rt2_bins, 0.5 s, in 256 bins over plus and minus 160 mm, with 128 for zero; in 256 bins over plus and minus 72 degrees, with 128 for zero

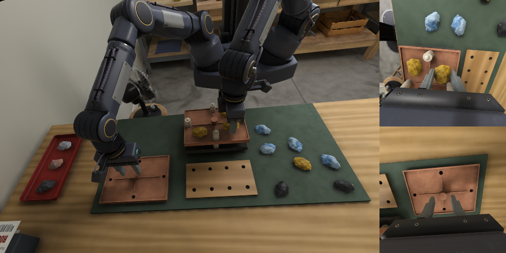R 597 -443 82, 0 0 -100, 1 -100 0, 39. L 464 -109 114, 0 0 -100, 100 0 0, 40. Base. Camera 875 -195 615, -64 -8 -77, 0 99 -11

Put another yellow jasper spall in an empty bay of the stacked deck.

0 128 128 128 128 128 128 164 128 129 118 128 128 128 184 128 128 128
